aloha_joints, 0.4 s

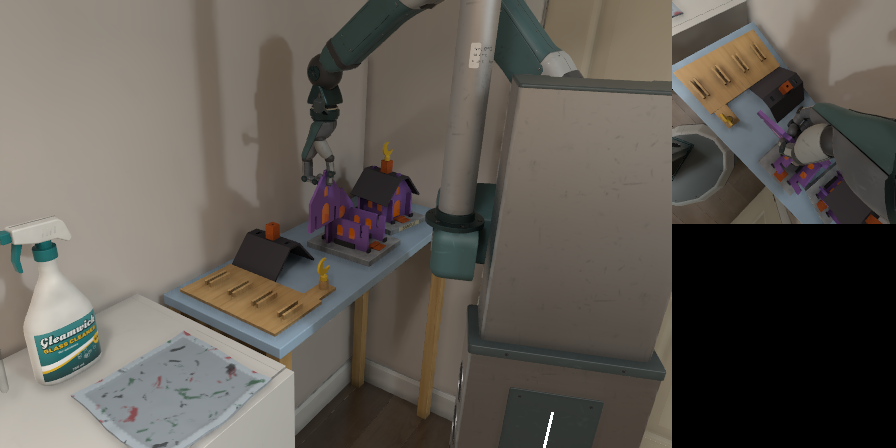R joints -63 35 95 51 -12, 274 432 200, -16 -59 -79, 20 76 -61, 0, tips 18 61 116, 23 69 93, 5 72 100. Torso joints 690. Base. Camera -836 202 582, 90 18 -40, 21 -98 2
[-1.096, 0.606, 1.656, 0.893, -0.216, 0.00, 0.018, 0.061, 0.116, 0.023, 0.069, 0.093, 0.005, 0.072, 0.100, 0.690, 0.000, 0.000, 0.000]

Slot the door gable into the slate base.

[-0.903, 0.572, 1.695, 0.904, -0.416, 0.00, 0.018, 0.071, 0.109, 0.023, 0.068, 0.094, 0.005, 0.070, 0.100, 0.690, 0.000, 0.000, 0.000]
